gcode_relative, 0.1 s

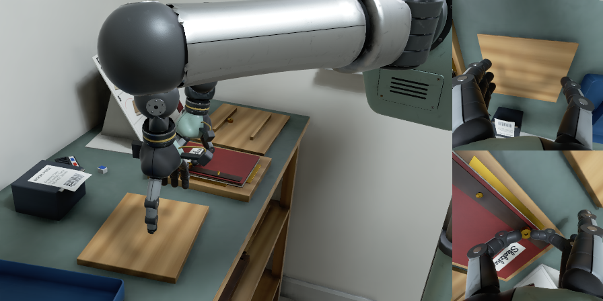R 544 31 40, 6 15 -99, 46 87 16, 12, tips 0 -18 129, 23 87 141, 0 12 131, -23 85 142. L 429 280 111, 4 -13 -99, -31 94 -14, 118, tips 0 69 145, 23 -67 147, 0 -67 147, -23 -67 147. Base. Camera -74 935 654, 44 -77 -46, -86 -51 5

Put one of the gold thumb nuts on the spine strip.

T1 G91 G1 X0.4 Y-0.6 Z-0.2 A-0.3 B0.1 C-12.4 S0.0
T2 G91 G1 X0.0 Y0.0 Z0.0 A0.0 B0.0 C0.0 S118.1
